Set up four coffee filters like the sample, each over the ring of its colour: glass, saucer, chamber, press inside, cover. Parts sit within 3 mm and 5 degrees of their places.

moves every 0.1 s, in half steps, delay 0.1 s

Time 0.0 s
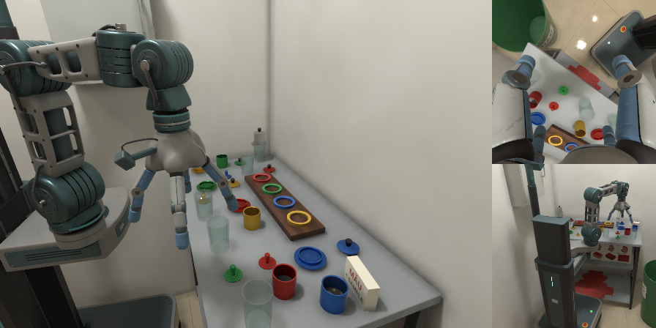C523 R469570358500600500483500599160t500407658i593500658m500593658r407500658e401505382

hold
R500494500
R500482500e500482500
R500468500e500464500
R500454500e500454500
R500444500e500456500
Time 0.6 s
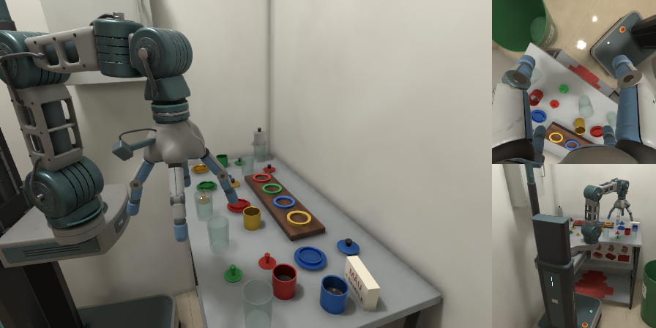C523 R469564358500600500483500599160t500407658i593500658m500593658r407500658e401499382

R500446500e500458500
R500458500e500458500
R500460500e500458500
R500460500e500458500
R500460500e500458500
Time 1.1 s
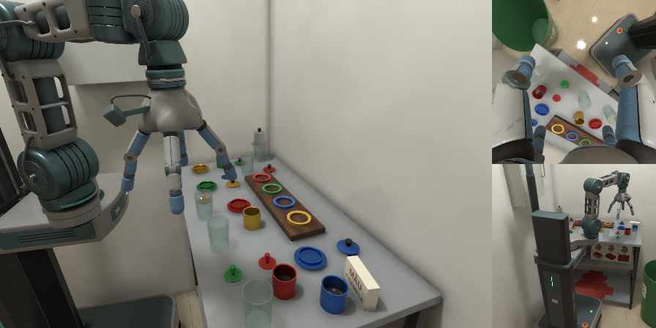C523 R470551358500600500483500599160t500407658i593500658m500593658r407500658e401488382

R500470500e500458500
Re500472500
hold
hold
hold
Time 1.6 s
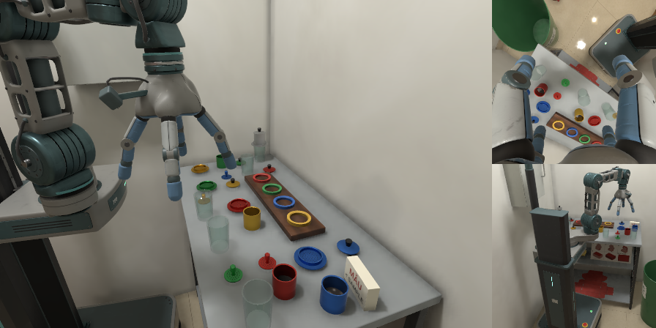C523 R470547358500600500483500599160t500407658i593500658m500593658r407500658e401482382

hold
R500498500
R504504498500502500500t500511500i490500500m500490500r510500500
R511514493500506500500t500512500i488500500m500488500r512500500
R525532484500512500500t500511500i489500500m500489500r511500500
R542552474500522500500t500510499i490500499m500490499r510500499
R553566467500528500500t500511500i489500500m500489500r510500500
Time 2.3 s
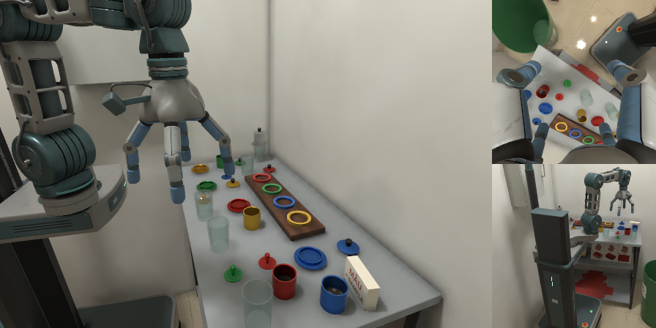C523 R473552356500600500490500599143t500420658i581500658m500581658r419500658e407483380

R557572465500530500500t500511500i489500500m500489500r511500500
R559574463498530498500t500512500i489500500m500489500r511500500
R559576463498530498500t500511500i489500500m500489500r511500500
R561576463498530498500t500511500i489500500m500489500r511500500
R561576461500532498500t500512500i489500500m500489500r511500500
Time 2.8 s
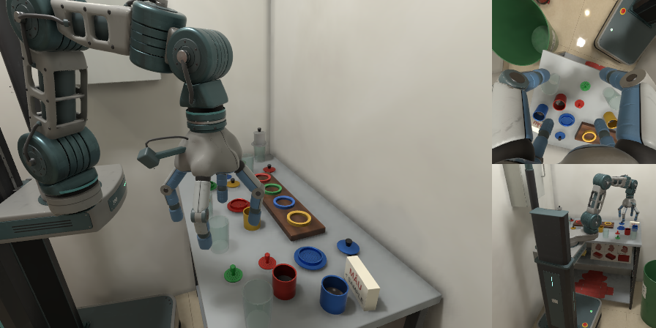C523 R488571346499600500517500599108t500438658i565500658m500565658r435500658e427489373

R559576463500532498500t500512500i489500500m500489500r511500500
R555574465498530498500t500511500i488500500m500488500r512500500
R546564472498526498500t500505500i489500500m500489500r512500500
R529550484498518498500t500504500i495500500m500495500r505500500
R513532491498510498500
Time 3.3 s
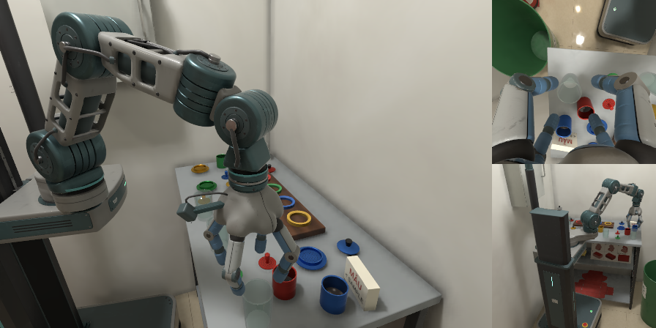C523 R502590338499600501542500591077t500453658i549500658m500549658r451500658e442500367

R504514498t500505499i494500499m500494499r506500499
R502502500500502498500t500501500i497500500m500497500r503500500
Rt500499500
hold
hold
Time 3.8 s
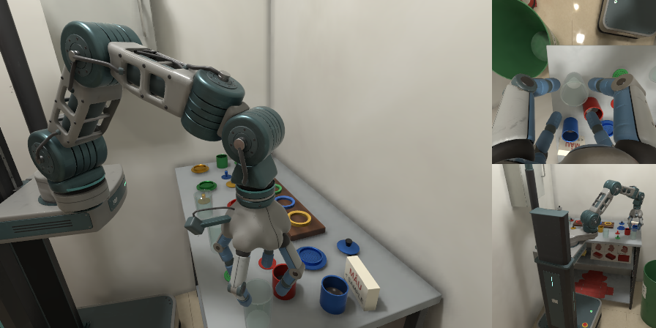C523 R503593337500600500545500589072t500455658i545500658m500545658r455500658e443501367

R500508500
R500520500
R500538500
R500550500
R500558500
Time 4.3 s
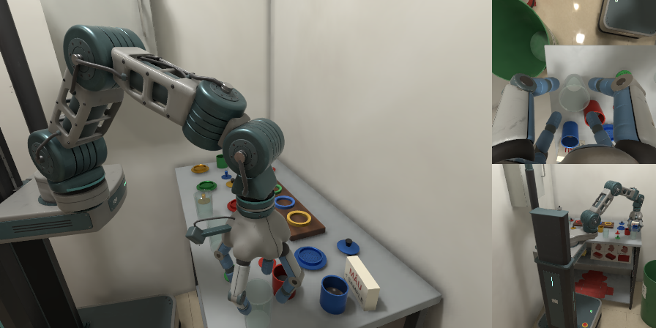C523 R503600337500600500545500589072t500454658i545500658m500545658r455500658e445503366

R498558502
R498546502
R500530500
R500514500
hold
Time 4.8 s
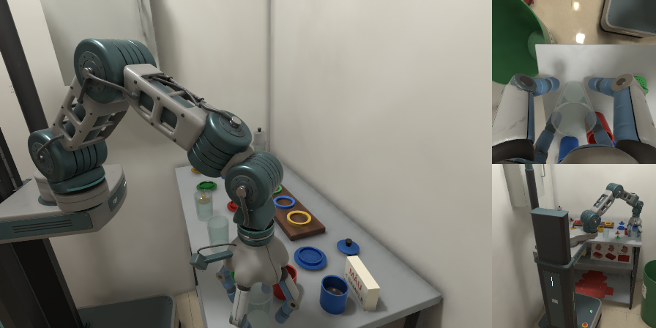C523 R503611337500600500545500589072t500454658i545500658m500545658r455500658e448507364

hold
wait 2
Rt500505500i494500500m500494500r506500500
R500500500
Rt500505500i494500500m500494500r506500500
Rt500505500i494500500m500494500r506500500
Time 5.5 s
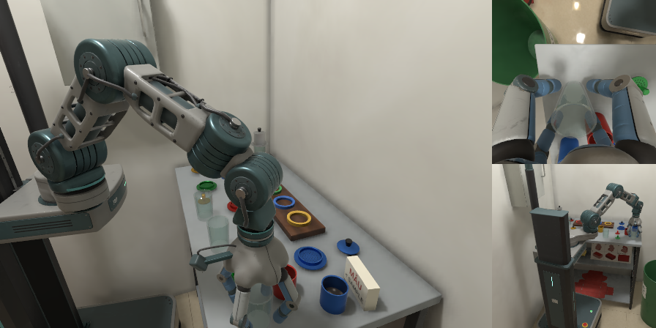C523 R503611337500600500545500589062t500459658i540500658m500540658r460500658e448507364

Rt500505500i494500500m500494500r506500500
Rt500505500i494500500m500494500r506500500
Rt500505500i494500500m500494500r506500500
Rt500505500i494500500m500499500r501500500
Rt500502499i496500498m500495498r505500498
Rt500505498i490500496m500489496r511500496
Rt500509496i485500493m500483493r517500493
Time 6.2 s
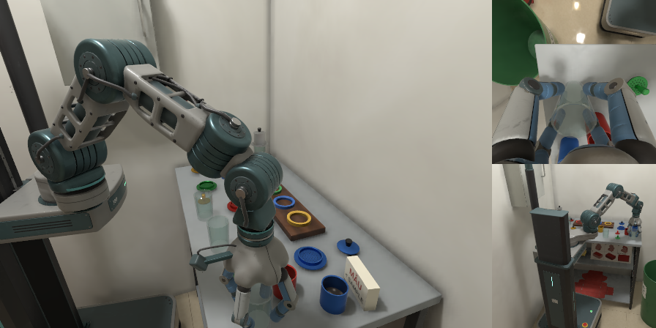C523 R503611337500600500545500589049t500466657i533500658m500534658r466500658e448507364

Rt500510496i483500493m500482493r518500493
R500498500i484500494
R500496500m500483494
R500488500r517500494
R500476500t500509497
R505456508
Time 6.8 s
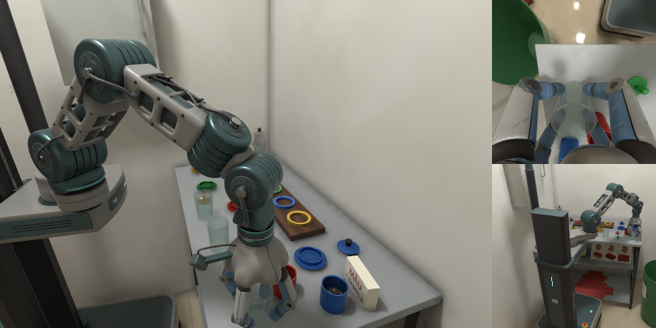C523 R503609337500600500545500589048t500467657i533500657m500534657r466500658e447506365

R510430521
R517420541
R527428564
R537448581
R542468593
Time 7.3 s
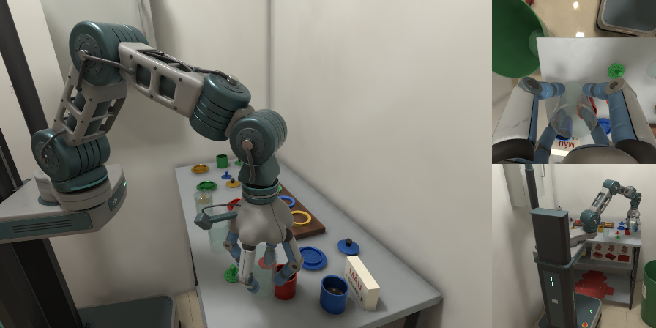C523 R507592347500600500545500589048t500467657i533500657m500534657r466500658e446499374

R542482597
R542492599
R542500599e526510544
R542508599
R542512597
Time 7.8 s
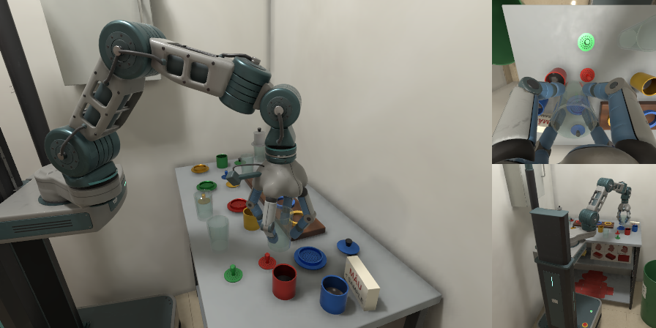C523 R519590373500600500545500589048t500467657i533500657m500534657r466500658e453501387

R544514599
R542516599
R542516597
R542518595
R540520593
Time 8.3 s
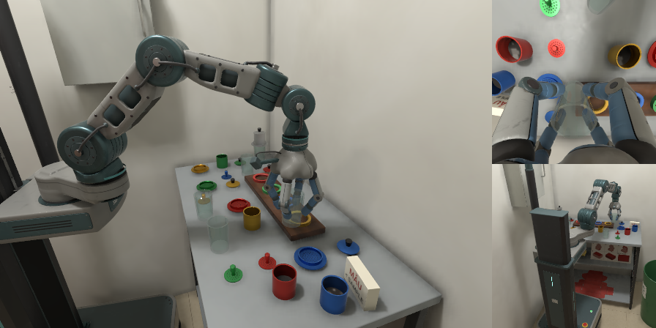C523 R530594399499600500545500589048t500467657i533500657m500534657r466500658e463507401

R532524576
R522528548
R512524521
R502512506
hold
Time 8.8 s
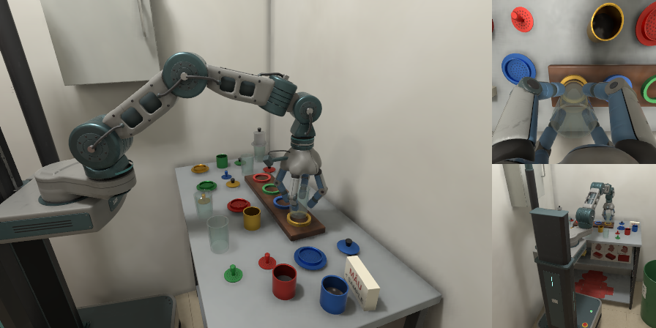C523 R536600413499600500545500589048t500467657i533500657m500534657r466500658e468512408

hold
R500500500
hold
R500502500
R502506498
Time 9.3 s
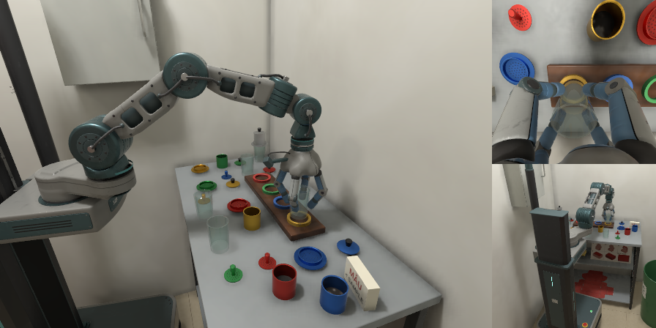C523 R536600413500600500545500589048t500467657i533500657m500534657r466500658e468512408

R502510498
R500510500
R500508502
R500510500
R500512500
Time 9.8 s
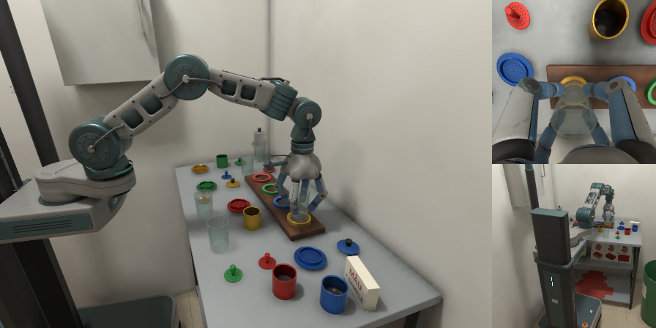C523 R536603413500600500545500589048t500467657i533500657m500534657r466500658e469514408

R498512500
R498510500
Ri484501494m499483494r517501494
R500498500
hold
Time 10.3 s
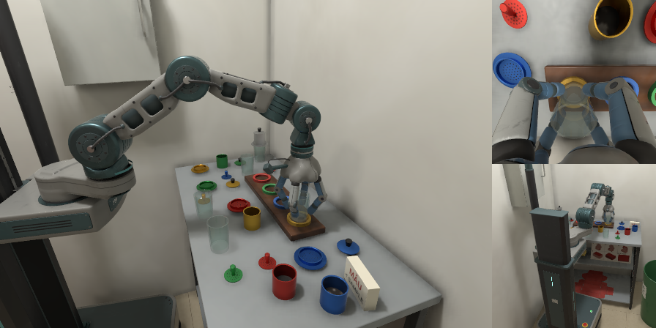C523 R536605413500600500545500589048t500467657i532500657m500534657r466500658e469514408

Ri484501494m499483494r517501494
Ri484501494m499483494r517501494
Ri484501494m499483494r517501494
Ri484501494m499483494r517501494
R500500500t500505499i491501497m499490497r510501497
Rt500501500i499500500m500499500r501500500
Rt500498500i502500500m500502500r498500500
Rt500496500i504500500m500504500r496500500
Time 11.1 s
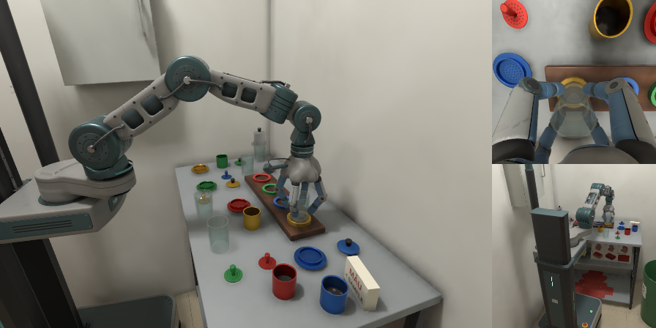C523 R536605413500600500545500589051t500465657i534500658m500535658r465500658e469514408

Rt500491500i510500500m500509500r490500500
Rt500489500i512500500m500510500r490500500
Rt500493500i508500500
hold
hold
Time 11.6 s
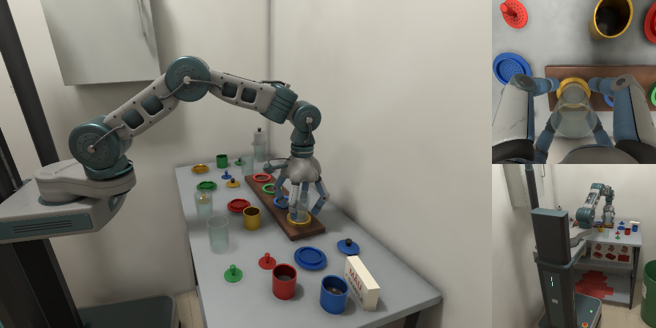C523 R536605413500600500545500589073t500454657i545500658m500546658r454500658e469514408

hold
R500492500
R500476500
R498450498r501500500
R494424499m500499500
R475420492
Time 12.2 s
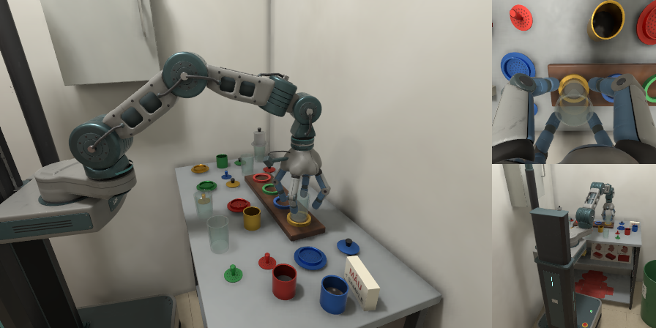C523 R536595413500600500545500589073t500454657i545500658m500546658r454500658e466510408

R440442479
R411472465
R398492460
R397504462
R397508465
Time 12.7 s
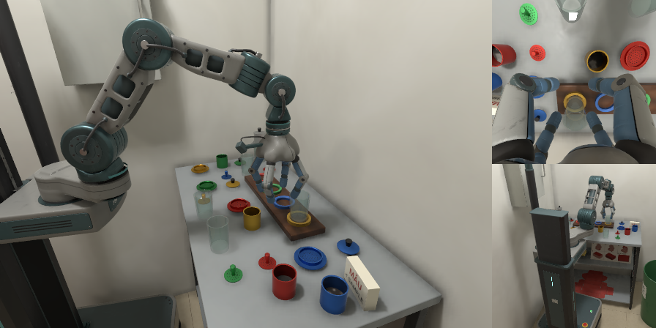C523 R514588405501600500545500589072t500454657i545500658m500545658r455500658e448494401

R397508462
R396506461
R399506462
R401508464
R417514469
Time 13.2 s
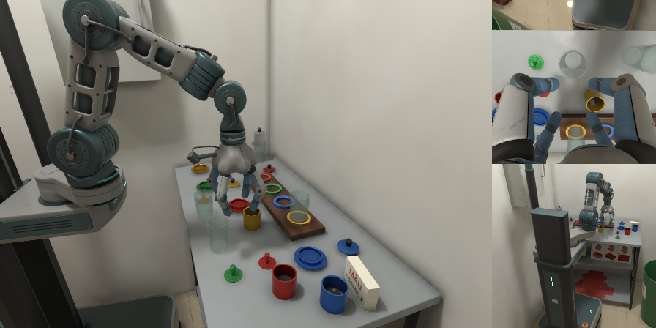C523 R487590395501600500545499589072t500454657i545500658m500545658r455500658e426485393

R444520479
R471520490
R490512497
hold
hold
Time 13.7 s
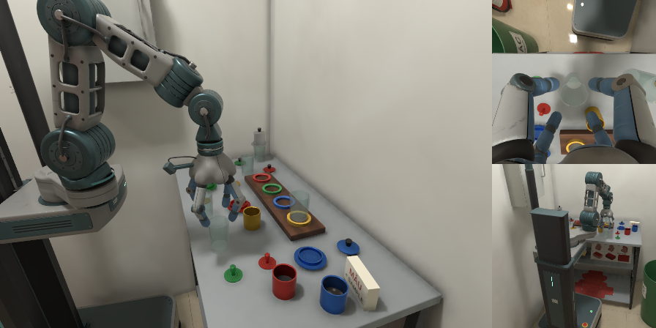C523 R479593392500600500545500589072t500454657i545500658m500545658r455500658e422484392

hold
R500516502
R500534502
R500558500
R500572500
R500566500
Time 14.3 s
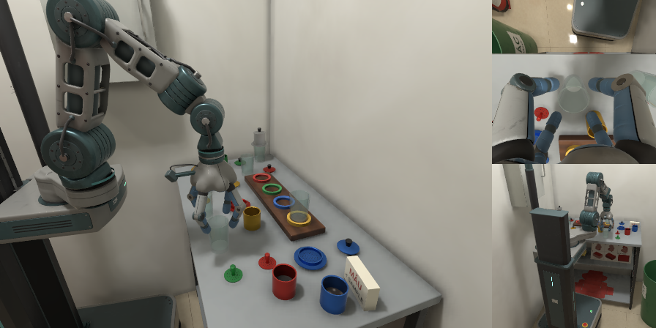C523 R479602392500600500545500589072t500454657i545500658m500545658r455500658e430487392

R500546500
R500522500
R500508500
hold
hold
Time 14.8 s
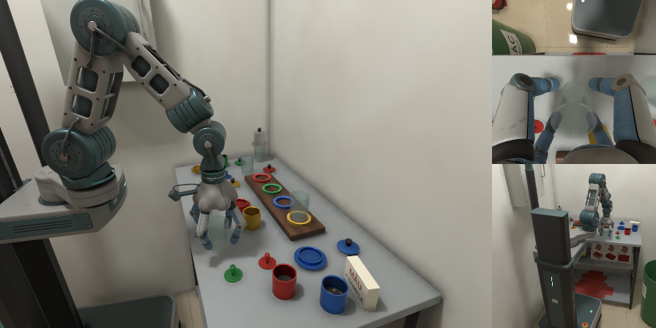C523 R480611392500600500545500589072t500454657i545500658m500545658r455500658e435489392

hold
Rt500505501i494500500m500494500r506500500
Rt500505501
Rt500505500m500494500r506500500
Rt500506500i494500500m500494500r506500500
Rt500506500i494500500m500494500r506500500
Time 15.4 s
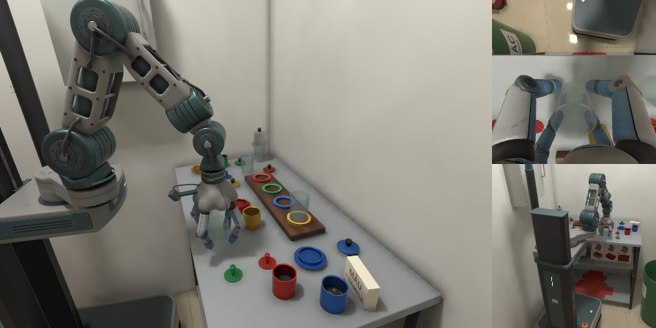C523 R480611392500600500545500589059t500461658i539500658m500538658r462500658e435489392

Rt500506500i494500500m500494500r506500500
Rt500506500i494500500m500494500r506500500
Rt500506500i498500500m500499500r501500500
R498498500t500504498i494500497m500493497r507500497
R500496500t500507496i488500495m500487495r513500495
R500488500t500510495i483500493m500481493r519500493
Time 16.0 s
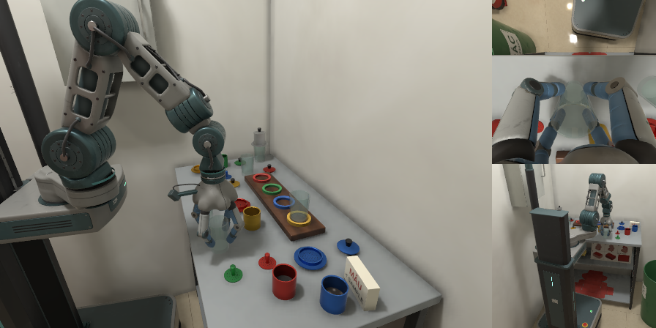C523 R479611392500600500545500589048t500467657i534500657m500534658r466500658e435489392

R502478500i484500494m500483493r517500493
R509460507r517500494
R524440520m500483494e472490504
R539434537m500484494
R556442551
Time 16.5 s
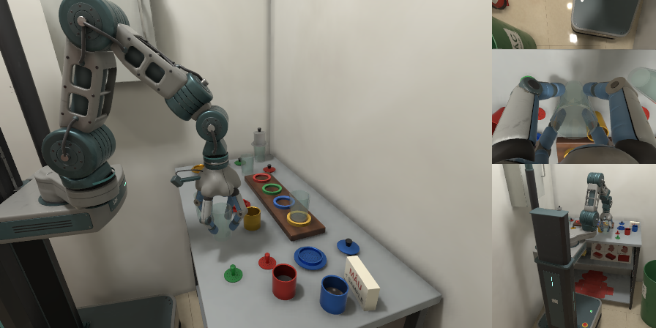C523 R484599396500600500545500589047t500467657i533500657m500533657r466500658e429487393

R567458563
R574472566
R574480566
R576484568
R576486570
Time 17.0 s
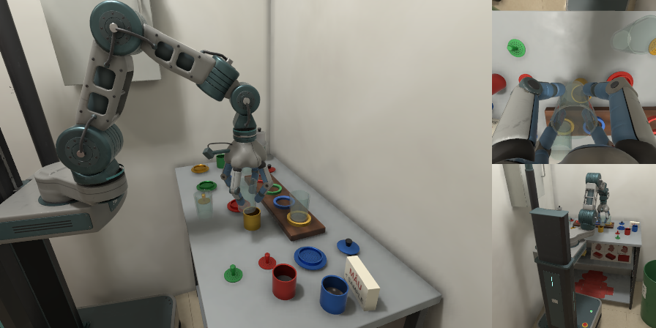C523 R503591413499600500545500589047t500467657i533500657m500533657r466500658e441490403

R576490568
R576496568500500498500
R576504568
R570518564
R561538555
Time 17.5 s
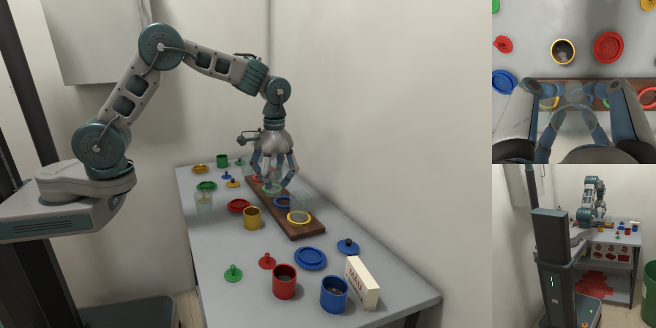C523 R522591431499600500545500589047t500467657i533500657m500533657r466500658e457500416

R543548539
R522544518
R508530505
hold
hold
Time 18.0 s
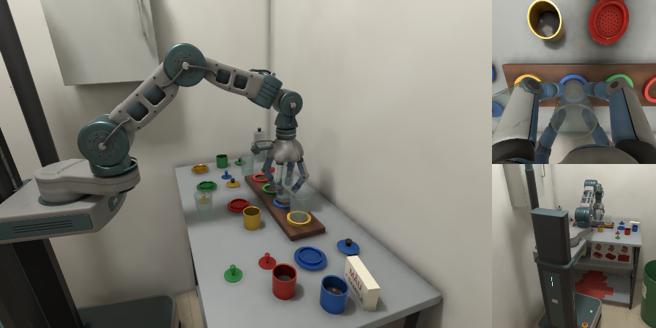C523 R529601437500600500545500589047t500467657i533500657m500533657r466500658e464508421

hold
hold
R498500498
R498504498500500498500
R498506498502500496500
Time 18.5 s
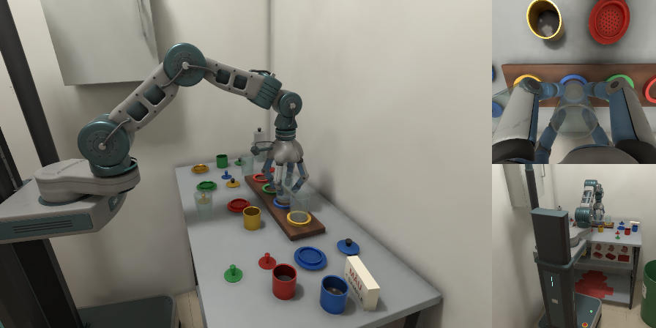C523 R528601437501600500545500589047t500467657i533500657m500533657r466500658e464507420

R500508498
R500510498
R500510500
R500510500
R500510500
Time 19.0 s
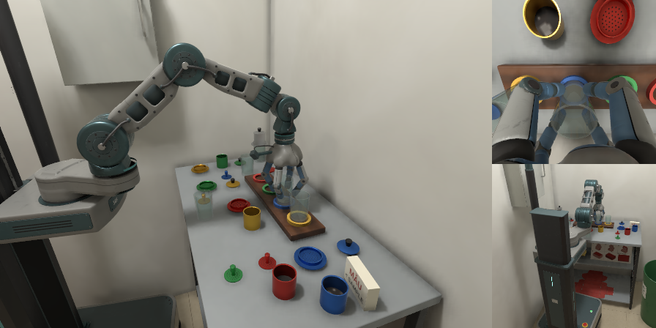C523 R528604436502600501545499589047t500467657i533500657m500533657r466500658e464508420

R500512500
R500510500
hold
R500498500i485501495m500483494r517501494
Ri485501495r517501494
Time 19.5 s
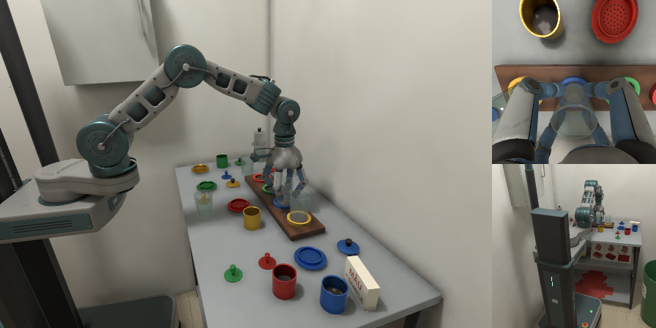C523 R529605436502600501545498589047t500467657i533500657m500533657r466500658e464508420

Ri485501495r517501494
Ri485501495r517501494
R500500500i485501495r517501494
Ri485501495r517501494
Rt500504499i492501498m500491497r509501497
Rt500499500i501500500m500500501r501500500
Rt500498500i502500500m500502500r498500500
Rt500496500i504500500m500504500r496500500
Rt500490500i510500500m500511499r489500499
Rt500490500i510500500m500511499r489500499
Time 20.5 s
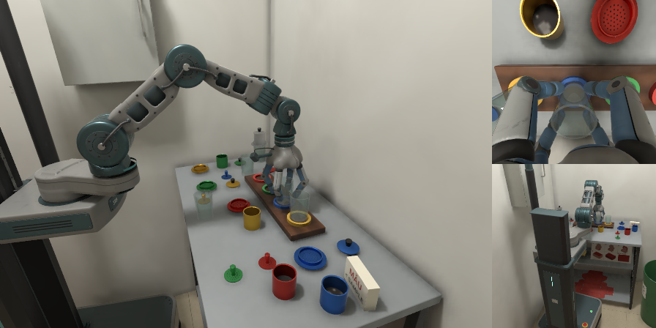C523 R529605436502600501545498589063t500459657i541500657m500541658r459500658e464508420

Ri507500500m500507500r493500500
hold
R500492500
R500478500
R500454500
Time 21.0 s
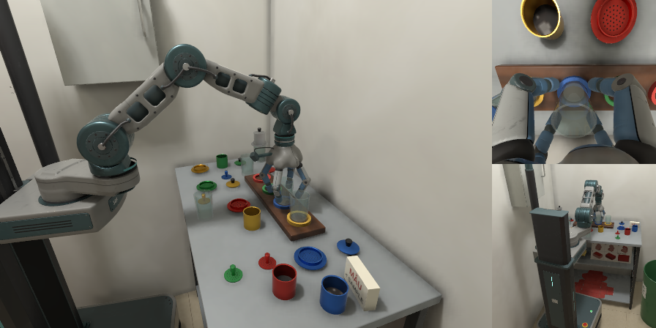C523 R529603436502600501545498589072t500454657i545500657m500546658r454500658e464507420

R498428500
R480422498
R447438494
R419464491
R405488490498500502500
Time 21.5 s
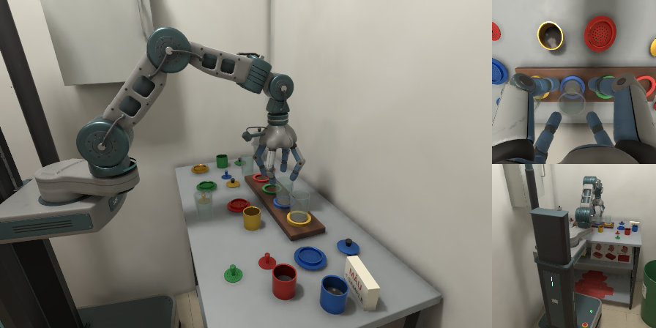C523 R519587435503600501545498589072t500454657i545500657m500546658r454500658e452496417

R399502490
R399506488
R397506489500500504500
R397506489
R399508490
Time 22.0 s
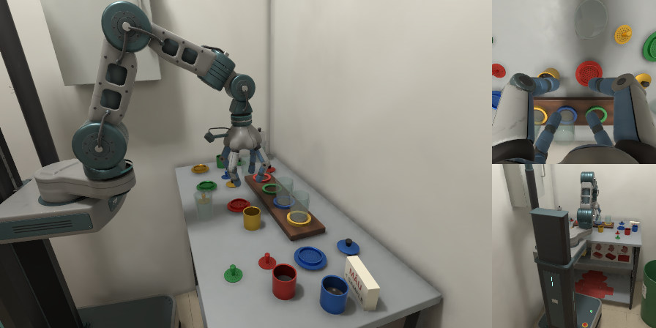C523 R492589432502600500545499589072t500454657i545500657m500546658r454500658e433486411

R399508488
R401508488
R405508490
R423512492
R451520494e483498483
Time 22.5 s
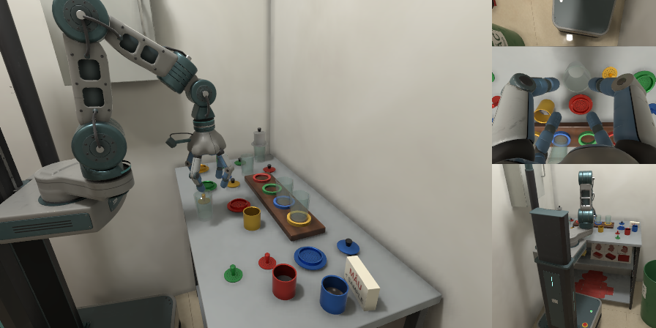C523 R467591430502600500545499589072t500454657i545500657m500546658r454500658e415482404

R476518498e503502490
R492510499
R498502500500500502500
hold
hold
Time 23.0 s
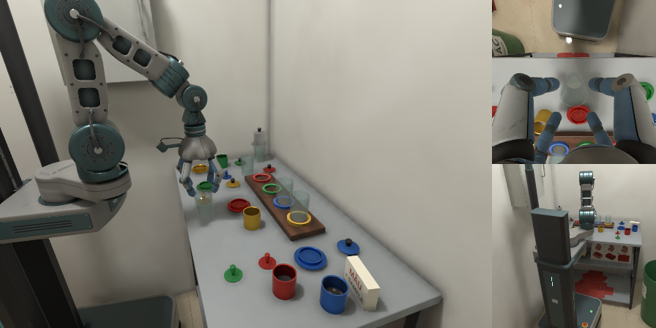C523 R464593429500600500545500589072t500454657i545500657m500546658r454500658e415482402

R500516500
R500536500e529506508
R502558500e547512512
R502572500e556518517
R500564502e548520518
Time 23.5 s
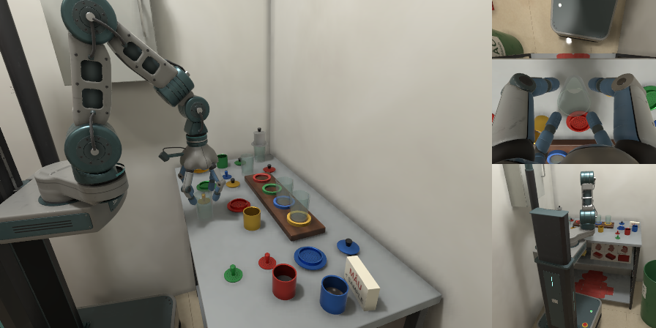C523 R465605429500600500545500589072t500454657i545500657m500546658r454500658e424485405

R498546502e531516513
R500522500
R500508498
hold
hold
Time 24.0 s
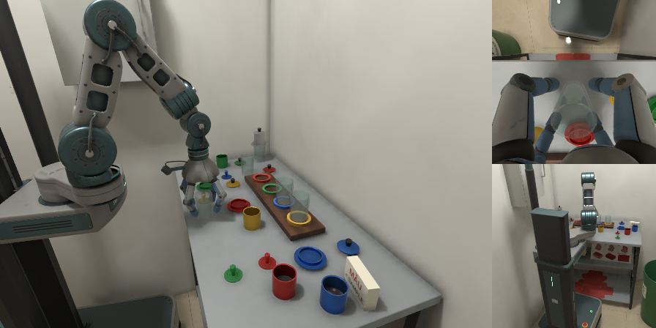C523 R464611429500600500545500589072t500454657i545500657m500546658r454500658e429487407

hold
Rt500504500i495500500m500494500r505500500
hold
Rt500504500i495500500m500494500r505500500
Rt500504500i495500500m500494500r505500500
Rt500504500i495500500m500494500r505500500
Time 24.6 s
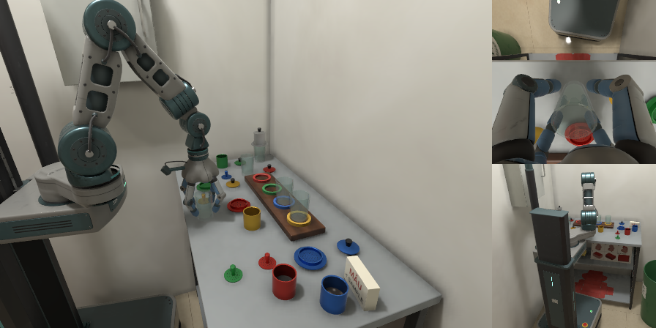C523 R464611429500600500545500589062t500459657i540500657m500540658r459500658e429487407

Rt500504500i495500500m500494500r505500500
Rt500504500i495500500m500494500r505500500
Rt500504501i495500500m500499500r505500500
Rt500504500i499500500r502500500
Rt500500499i499500499m500497499r502500499
Rt500503498i493500497m500490496r508500497
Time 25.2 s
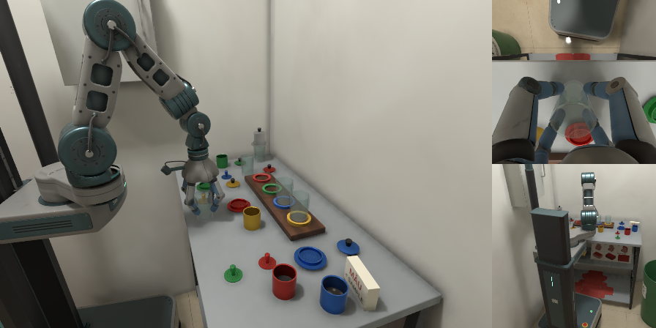C523 R464611429500600500545500589049t500465657i534500657m500533657r466500657e429487407

Rt500507497i486500495m500484494r514500495
Rt500510497i483500494m500482493r517500494
Rm500483494
R500498502
R500496502
R502486500
R502476500
R517466509
R542456525
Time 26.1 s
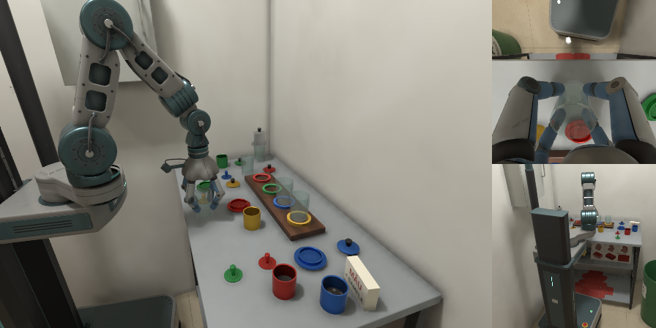C523 R465608429500600500545500589047t500466656i533500657m500532657r466500657e426486406

R567458537
R584470545
R590482549
R592486548
R592486548
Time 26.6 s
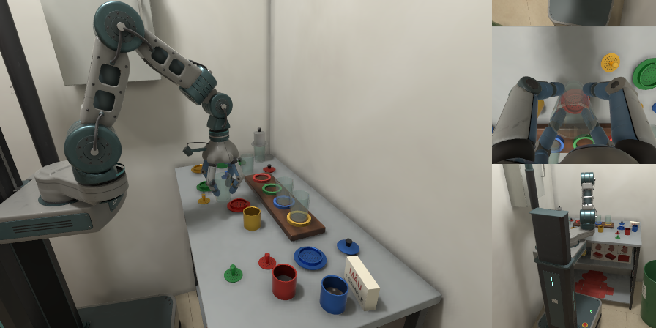C523 R484599440499600500545500589047t500466656i533500657m500532657r466500657e437490414

R592486548
R593486550
R590486549
R588492547
R586504545500500498500
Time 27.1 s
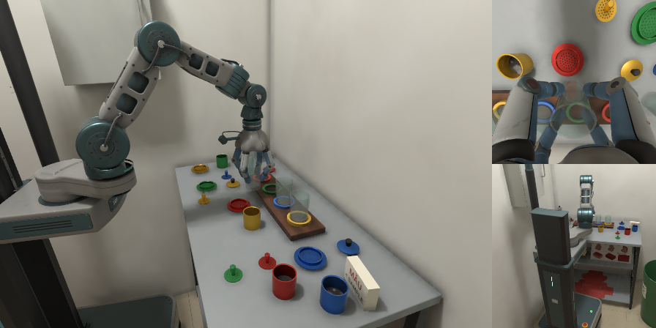C523 R509596453499600500545500589047t500466656i533500657m500532657r466500657e453499426

R567518537
R540528523
R517524509
hold
hold
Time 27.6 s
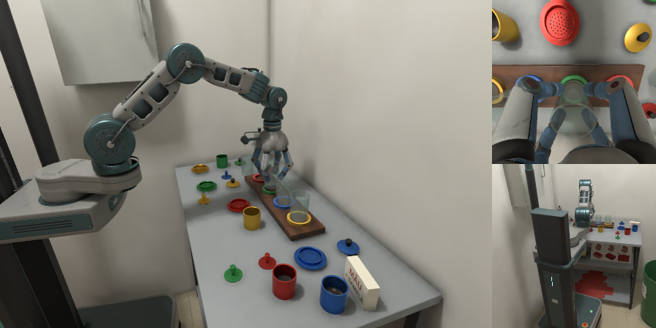C523 R521601460499600500545501589047t500466656i533500657m500532657r466500657e461507432

hold
R500502500
R500506502
R500508502
R500508502
